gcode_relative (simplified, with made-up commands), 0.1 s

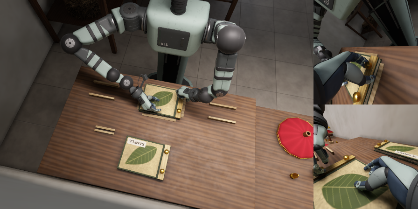R 369 -13 32, -28 73 -62, 93 36 1, 26, tips 13 12 105, 13 66 105, 5 37 62, -8 34 55. L 303 109 44, 0 -1 -100, 50 87 -1, 36, tips 12 -18 104, 19 -70 106, 5 -64 105, -8 -34 55. Base. Camera 802 45 1020, -40 -6 -91, -21 98 2

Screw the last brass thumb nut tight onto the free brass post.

T1 G91 G1 X0.0 Y0.0 Z0.0 A0.0 B0.0 C0.0 S26.8
T2 G91 G1 X-8.9 Y-2.8 Z-0.7 A0.0 B0.0 C0.0 S29.9
T2 M100 (index) 0.4 2.2 0.0
